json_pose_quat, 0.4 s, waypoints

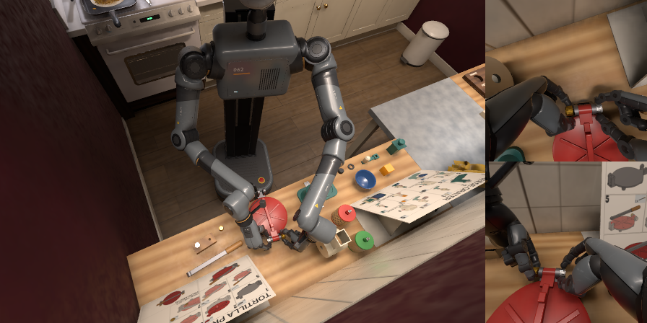R 651 -17 41, 2 57 -82, 99 -11 -5, 7, tips 17 31 122, 25 66 125, 6 44 64, -13 42 57. L 646 57 39, -53 -52 -67, -59 -34 73, 12, tips 16 -27 123, 25 -66 125, 6 -44 72, -13 -40 64. Base. Camera 809 -174 1070, -44 10 -89, 14 99 4
{"right": {"position": [0.651, -0.017, 0.041], "rotation": [0.215, -0.716, -0.631, -0.205], "gripper": 0.007, "thumb": [0.017, 0.031, 0.122], "index": [0.025, 0.066, 0.125], "middle": [0.006, 0.044, 0.064], "ring": [-0.013, 0.042, 0.057]}, "left": {"position": [0.646, 0.057, 0.039], "rotation": [0.388, 0.810, -0.423, -0.123], "gripper": 0.012, "thumb": [0.016, -0.027, 0.123], "index": [0.025, -0.066, 0.125], "middle": [0.006, -0.044, 0.072], "ring": [-0.013, -0.040, 0.064]}, "base": [0.000, 0.000, 0.000]}

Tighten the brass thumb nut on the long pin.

{"right": {"position": [0.651, -0.016, 0.036], "rotation": [0.215, -0.717, -0.631, -0.203], "gripper": 0.006, "thumb": [0.017, 0.031, 0.123], "index": [0.025, 0.064, 0.125], "middle": [0.006, 0.044, 0.075], "ring": [-0.013, 0.040, 0.067]}, "left": {"position": [0.646, 0.058, 0.038], "gripper": 0.005, "thumb": [0.017, -0.034, 0.124], "middle": [0.006, -0.044, 0.075], "ring": [-0.013, -0.040, 0.067]}}
